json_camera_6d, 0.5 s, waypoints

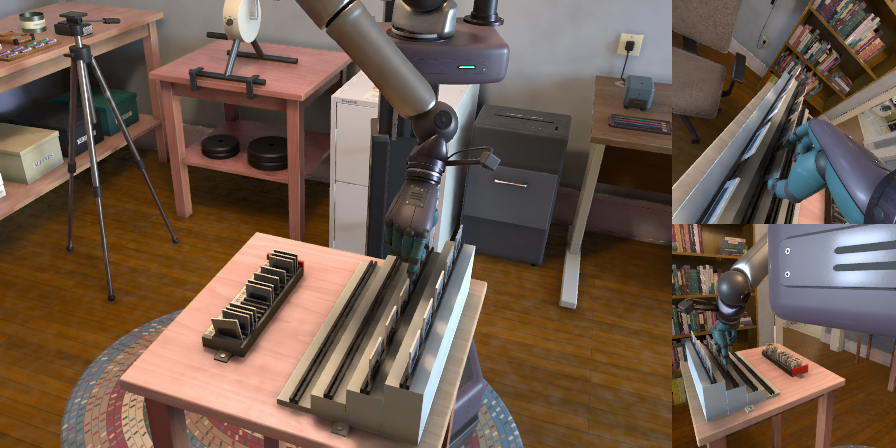R 136 66 1078, -2 86 51, -35 47 -81, 30, tips 15 16 125, 15 78 126, 6 44 74, -10 41 66, -22 39 59. Base. Camera 720, 2 -86 -51
{"arm": {"position": [0.136, 0.066, 1.078], "rotation": [0.936, 0.197, -0.291, -0.351, 0.471, -0.810], "gripper": 0.030, "thumb": [0.015, 0.016, 0.125], "index": [0.015, 0.078, 0.126], "middle": [0.006, 0.044, 0.074], "ring": [-0.010, 0.041, 0.066], "little": [-0.022, 0.039, 0.059]}, "base": [0.000, 0.000, 0.000]}

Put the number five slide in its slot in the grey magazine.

{"arm": {"position": [0.133, 0.059, 1.075], "rotation": [0.930, 0.206, -0.305, -0.368, 0.468, -0.804], "gripper": 0.014, "thumb": [0.015, 0.023, 0.124], "index": [0.016, 0.069, 0.125], "middle": [0.006, 0.044, 0.071], "ring": [-0.010, 0.041, 0.063], "little": [-0.021, 0.039, 0.056]}, "base": [0.000, 0.000, 0.000]}
